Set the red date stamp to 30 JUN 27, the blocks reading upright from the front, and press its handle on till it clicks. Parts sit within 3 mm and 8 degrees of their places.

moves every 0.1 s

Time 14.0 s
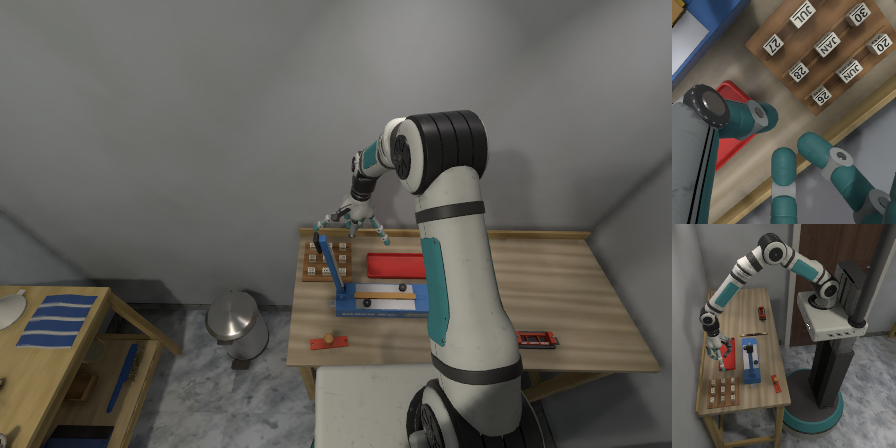C551 R514697398489599493513509599020t500480644i612464630m510514645r490514645l388464630e538565329

R451517503505494493500t500497503i501500499m503504502r497504502l499500499
R454518503505494495500t500494504
R457520502505495496500
R463521502504496497500
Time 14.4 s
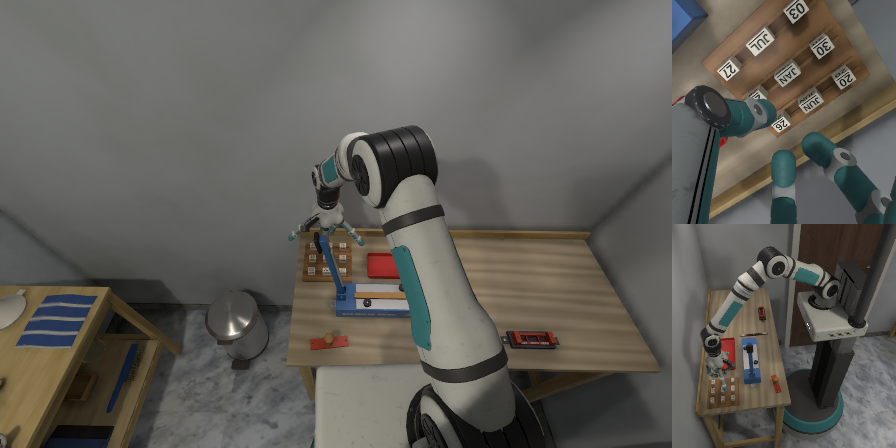C551 R495705400498600499506502600028t500477646i613464629m513517646r487517646l387464629e525572330

R469522501503496498500
R477523501502497499500
R483523500501498500500
R490521500500498500500
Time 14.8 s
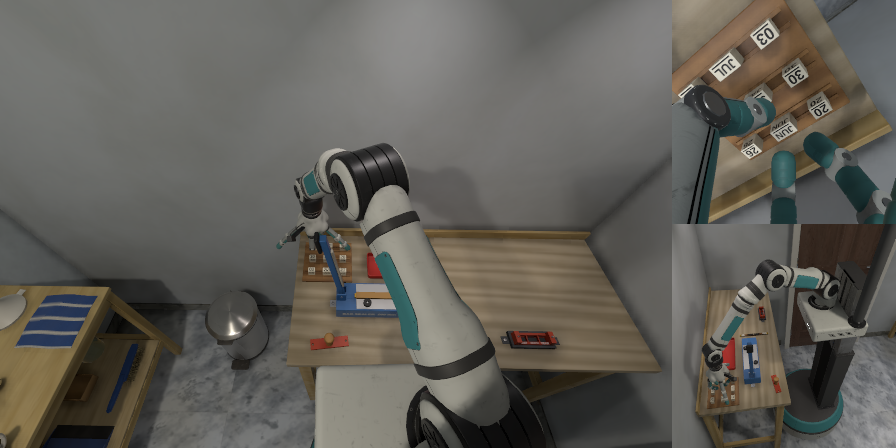C551 R485716401500600501502499600029t500477646i613464629m513518647r487518647l387464629e518582332

R494518500
R498515500
R500511499500500500500
R501506499
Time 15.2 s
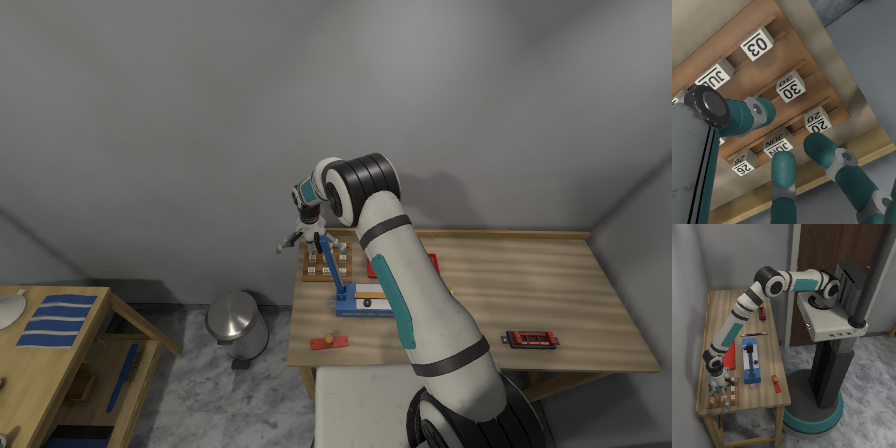C551 R484722401500600500501500600029t500477646i613464629m513518647r487518647l387464629e516588334

hold
hold
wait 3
R502498498
hold
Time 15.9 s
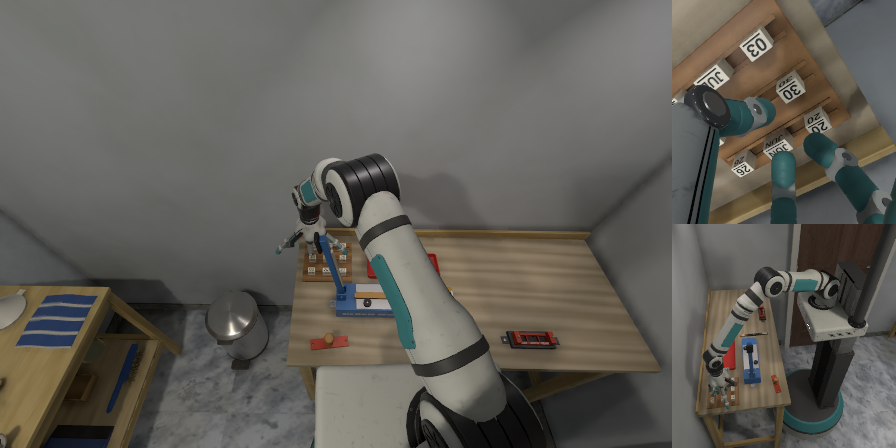C551 R484722401500600500501500600029t500477646i613464629m513518647r487518647l387464629e516588334

hold
R501498499
hold
R501499499
R500505500
R500512502
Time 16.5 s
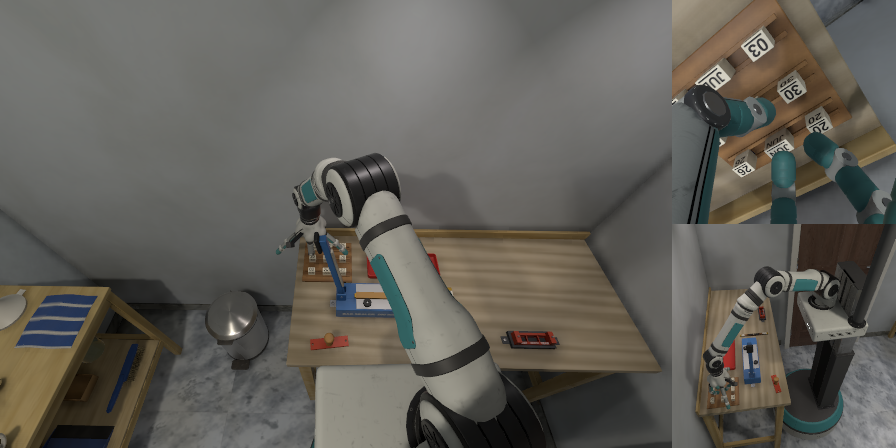C551 R484723401500600500501500600029t500477646i613464629m513518647r487518647l387464629e515588335

R500520502
R499524503
R499526502
R500523501
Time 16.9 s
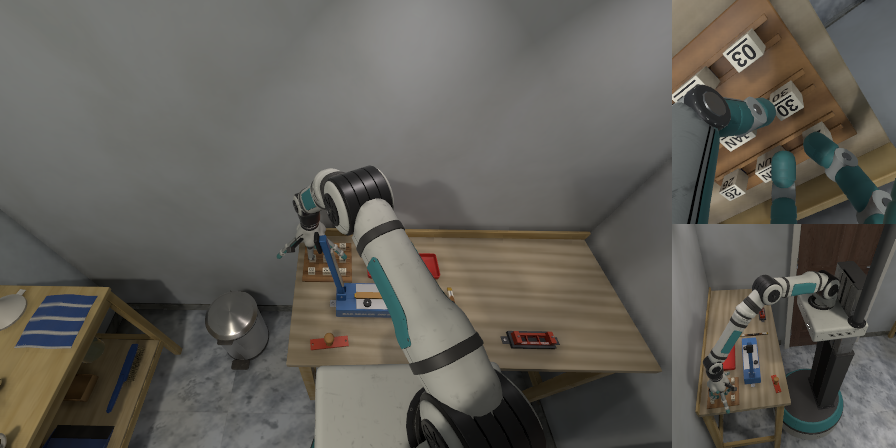C551 R483733402500600500501500600029t500477646i613464629m513518647r487518647l387464629e514598337

R501519500
R501515500t500501500m499498500r501498500
R501510499t500505500m497496500r503496500
R501506499t500508500
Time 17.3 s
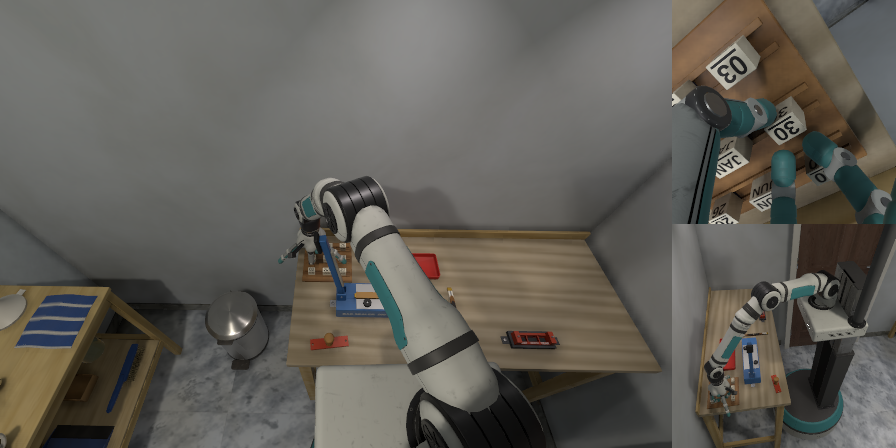C551 R483740402500600500501500600026t500479646i613464629m512517647r488517647l387464629e514604338

R501502500t500508500m496496500r504496500
Rm496496500r504496500
Rt500502498i500500501m498497498r502497498l500500501
Rt500508495i497501503m496493495r504493495l503501503
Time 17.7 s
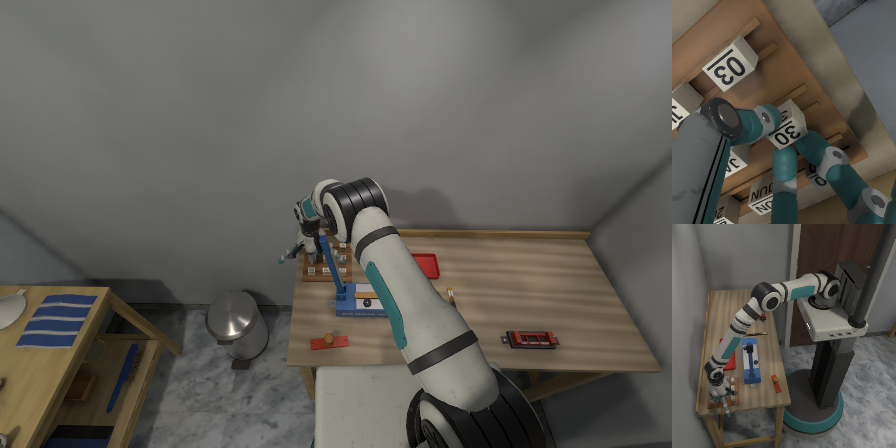C551 R483741403500600500501500600018t500483647i613464629m509514648r490514648l387464629e514605339

R501498499t500514491i494502505m494490492r506489492l506502505
R501489499t500515491i494502505m494490493r506489493l506502505
R502479499t500515491i494502505m495490494l506502505
R508471498i494502505l506502505
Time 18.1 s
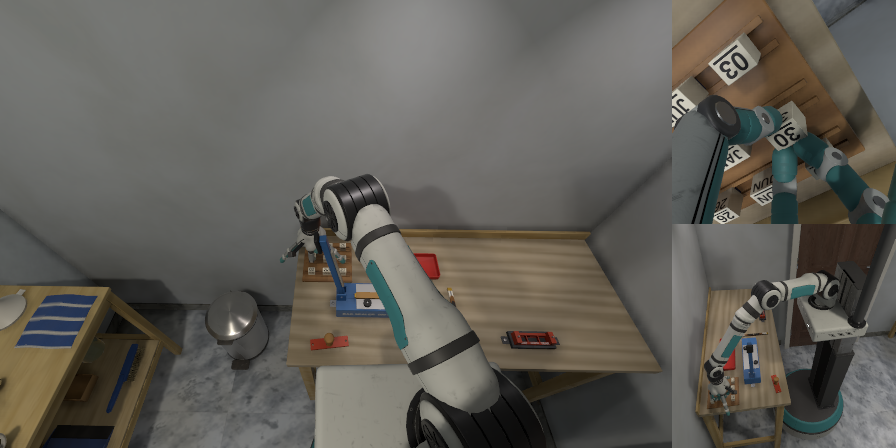C551 R483737403500600500501500600015t500484646i607466634m508513645r491513646l393466634e514601338

R518468496i494502505l506502505
R534473495i494502504m496490495r505489494l506502504
R547482493i493502504l507502504
R554490491i493502504l507502504
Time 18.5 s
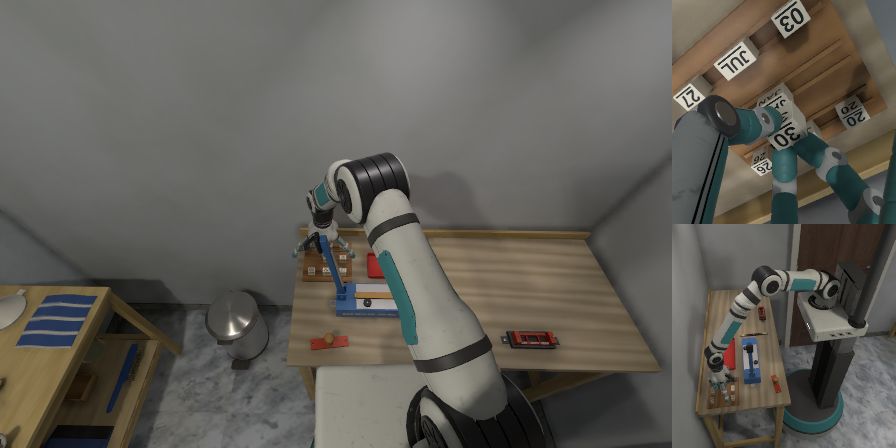C551 R496727401500600500501500600015t500484646i599468640m508513646r491513646l401468640e521588337

R555493490i493502504m496489494l507502504
R554494488i493502504r504489494l507502504
R553494486
R553494483
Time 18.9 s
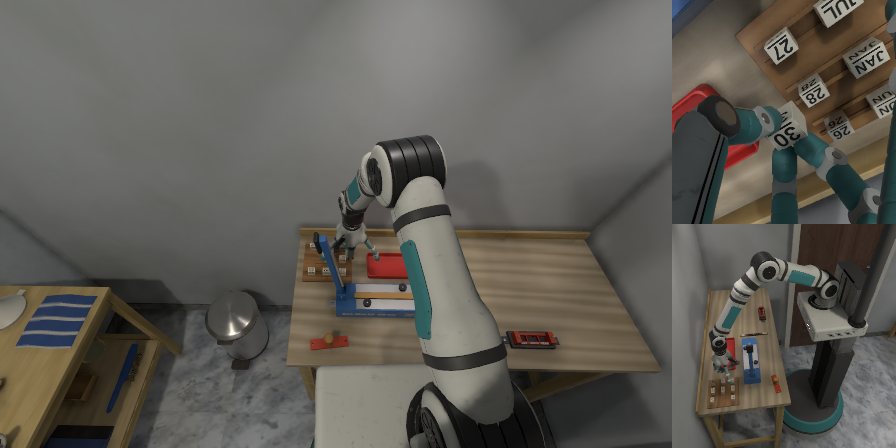C551 R519724396500600500501500600015t500484646i591470644m508513646r491513646l409470644e533579337

R553495482
R552495481i498500501m497489494r504488494l502500501
R552495480
R552495480
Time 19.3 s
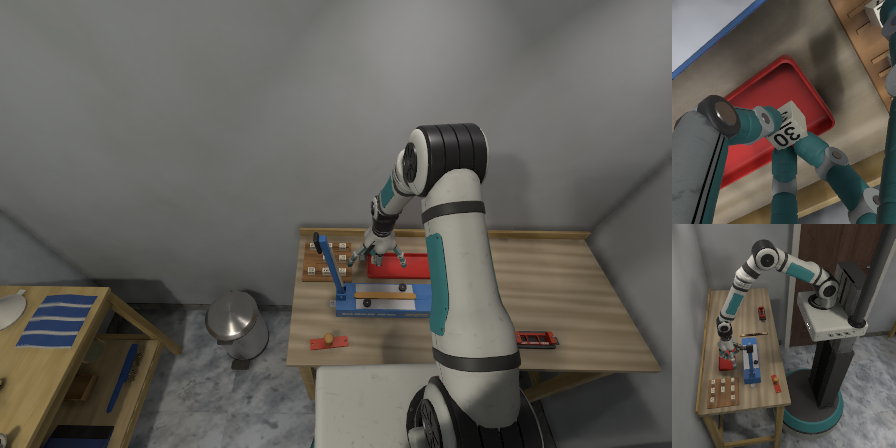C551 R541722389500600500501500600015t500484646i589471645m509513646r491513646l411471645e545573335

R551495479
R551496478
R551497477m498489495r503488494
R551498476
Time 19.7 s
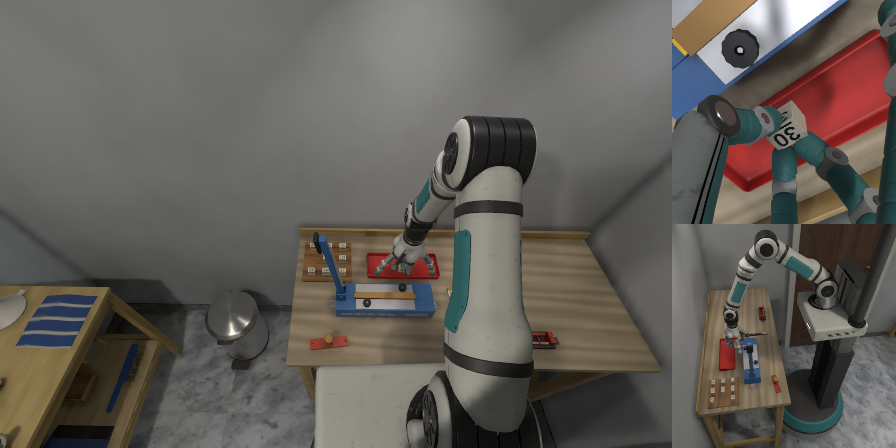C551 R563721380500600500501500600015t500484646i589471645m509512646r491513646l411471645e558568332

R550499476
R550499476
R549500475
R549502474
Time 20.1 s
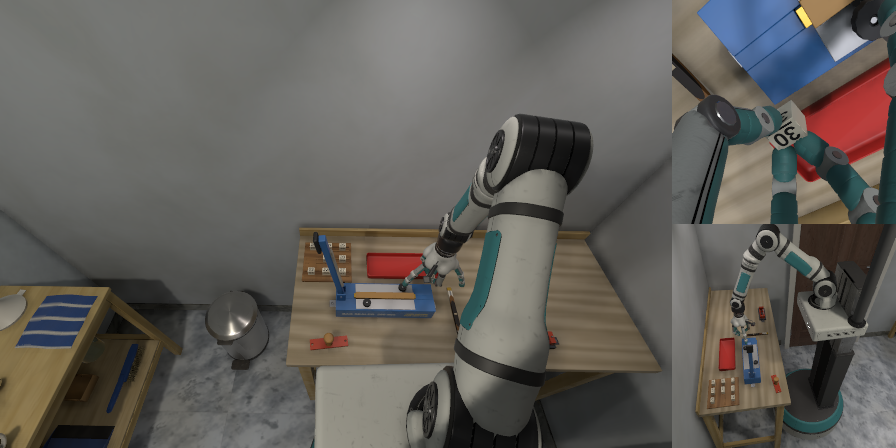C551 R584721370500600501501499600015t500484646i589471645m509512646r491513646l411471645e572566328

R548503473
R548503472m499488494r502487493
R548504472
R547504472
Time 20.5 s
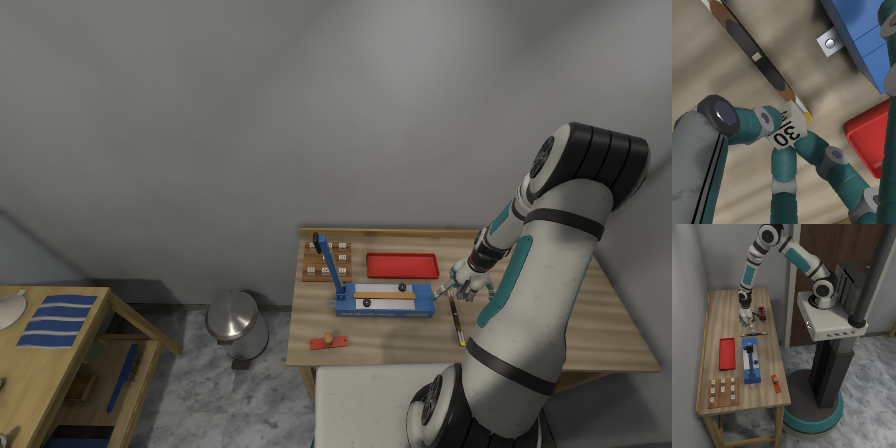C551 R605723359500600501501499600015t500484646i589471645m509512646r491512646l411471646e585567322

R547504472
R547504472t500516491m499489495r501488494
R547504472
R546504472
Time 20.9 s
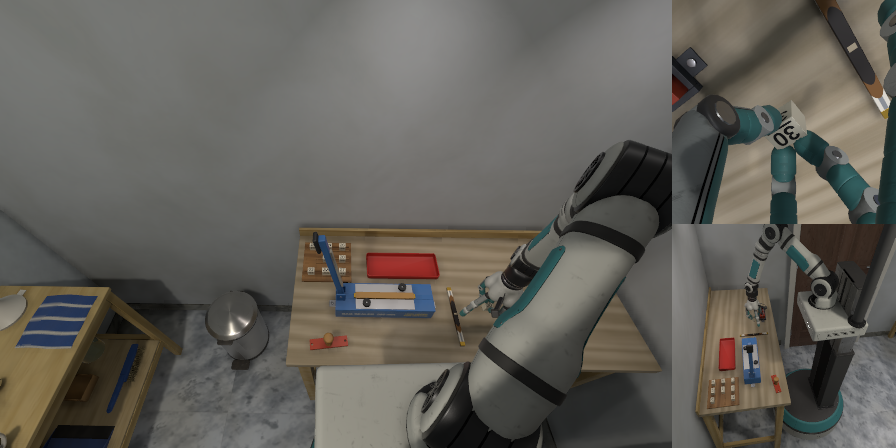C551 R625725347500600501501499600015t500483646i589471645m509512645r491512646l411471646e598569315

R545505471
R543505473
R539506474
R532508478
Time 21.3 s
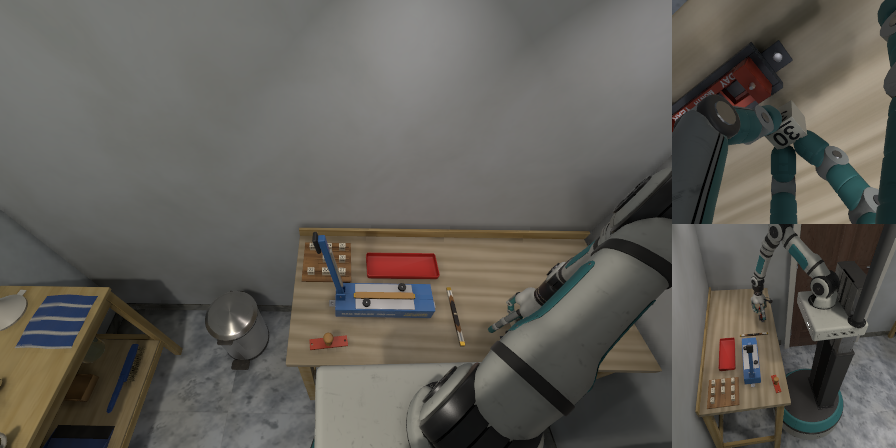C551 R644728336499600500501500600015t500483646i589471645m509512645r491512646l411471646e609573308

R525509483
R516511489
R508512493
R502507497
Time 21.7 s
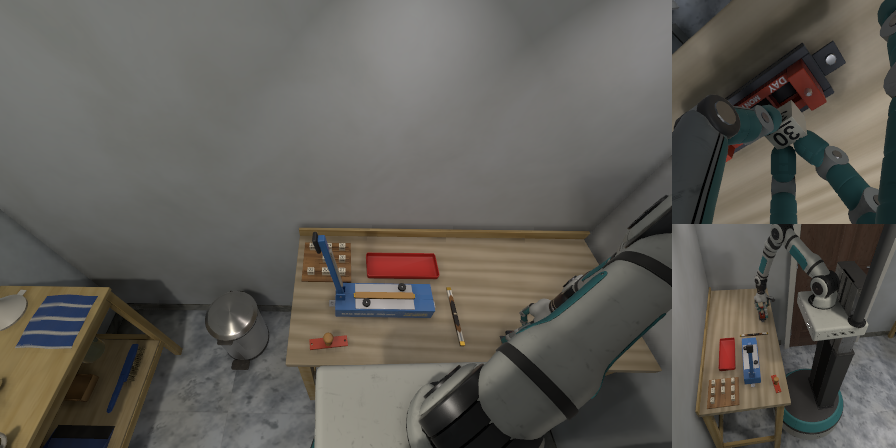C551 R652733331500600500501500600015t500483646i589471645m509512645r491512646l411471646e615579305

hold
Rm500489496r500488495
R499499500
hold
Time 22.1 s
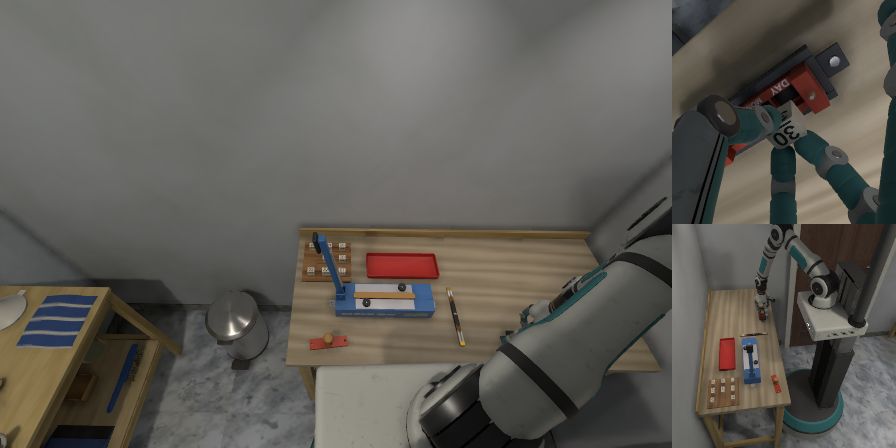C551 R652733331500600500501500600015t500483646i589471645m509512646r491512646l411471646e615579305

R497500500498501500500
R496501500497502499500
R497502500498501499500
R498503500
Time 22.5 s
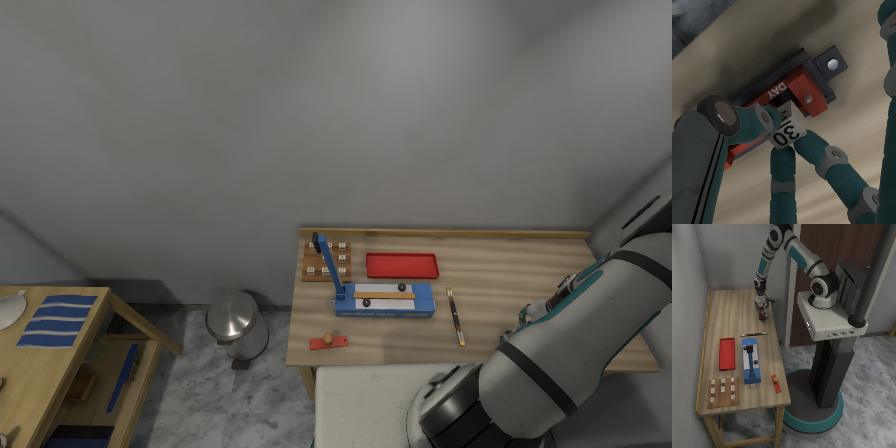C551 R651734331501600497502503600015t500483646i589471645m509512646r490512646l411471646e614580306

R499504500
R499505499
R499505499
R499505499t500517490m501489495r500488495
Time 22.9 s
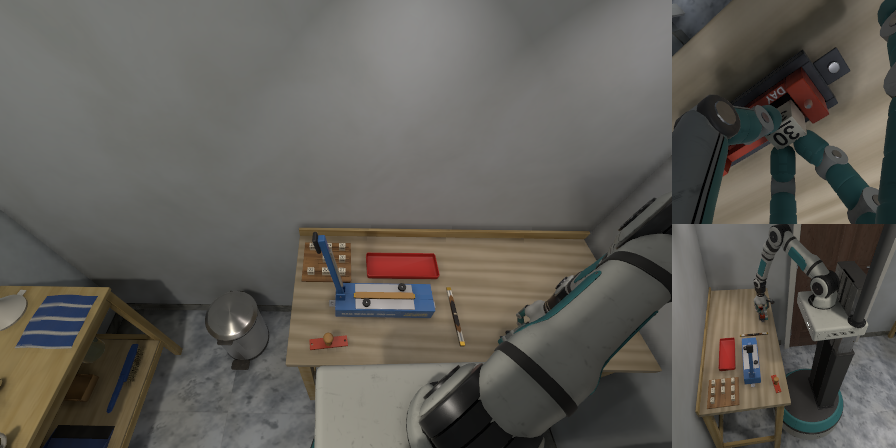C551 R651737331501600497502503600015t500483646i589471645m509512646r490512646l411471646e615582307

R499504499
R499504499
R499504499
R499504499
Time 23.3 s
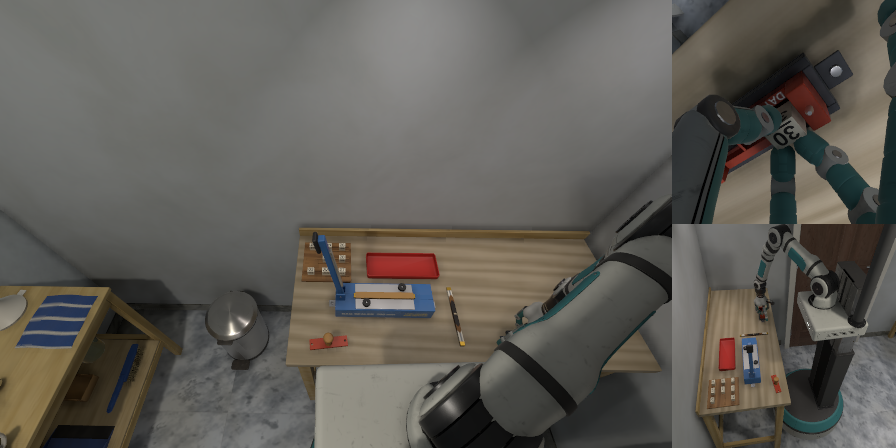C551 R651739331501600497502503600015t500483646i589471645m509512646r490512646l411471646e616584308

R500504499
R500504499
R500505499
R500504499
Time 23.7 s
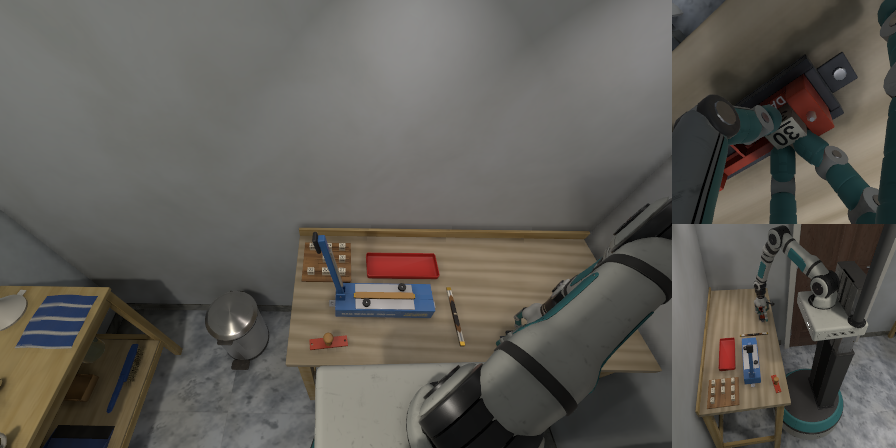C551 R651741331501600497502503600015t500483646i589471645m509511645r490512646l411471646e617586308

R499503499m503490497r499488495
hold
hold
R499499499
hold
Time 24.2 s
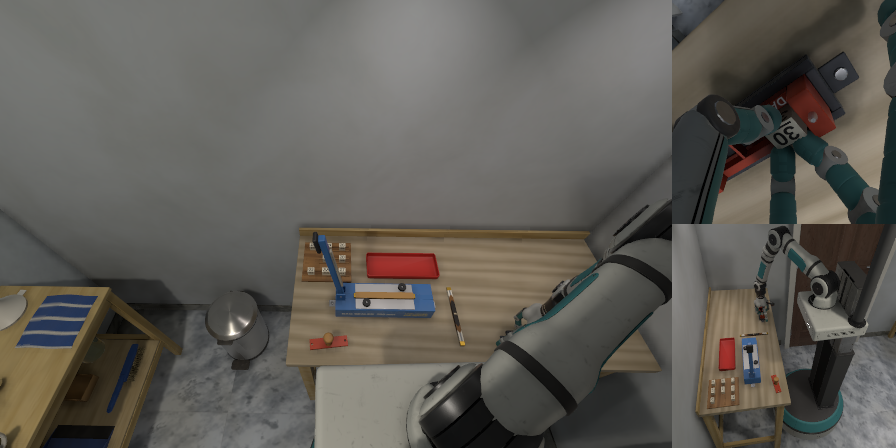C551 R651741331500600498503502600015t500483646i589471645m509512646r490512646l411471646e617586308

hold
hold
R499499499
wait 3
Rt500513493m501494498r501493497
R499501499t500504498m501498499r500497499
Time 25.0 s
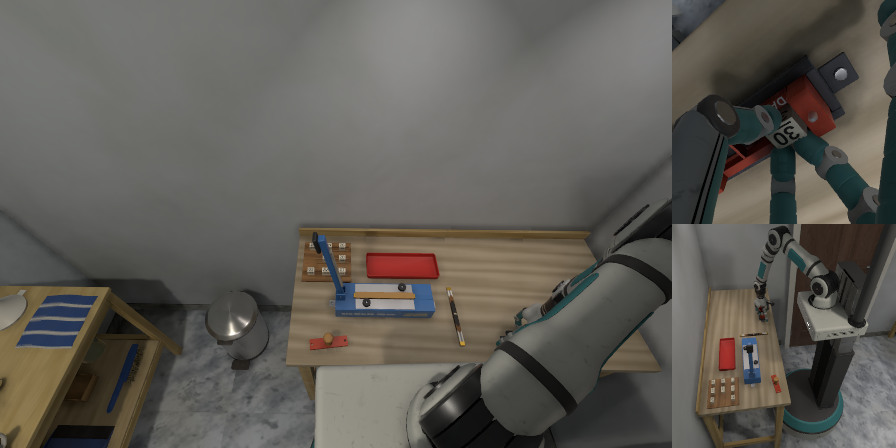C551 R651741331500600497503503600016t500483646i589471645m509512646r490512646l411471646e617586308

R499502499t500499500m501500500r499500500
R499502499m501500500r499500500
Rt500500499m502501500r499501499
Rt500500499
